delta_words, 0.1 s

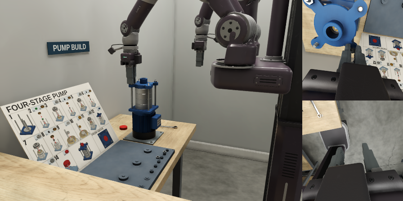R 265 137 1301, -1 100 0, 37 0 93, 44. L -87 185 1036, 1 100 0, -40 0 -92, 12. Base. Camera 1180, 0 26 97, 100 0 0

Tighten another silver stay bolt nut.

R right 0 L right 0 ccw 2 open 15
